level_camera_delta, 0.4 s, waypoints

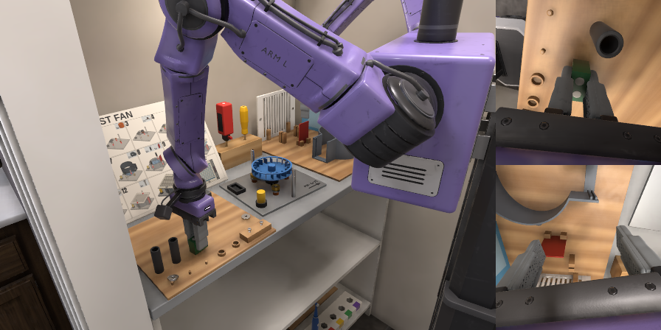R 207 350 1136, 0 100 0, -55 0 -84, 94. L -140 487 613, 0 100 0, -77 0 63, 19. Base. Camera 522, -2 44 90, 100 5 0

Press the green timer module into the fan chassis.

L501487506500494500481 B500500500
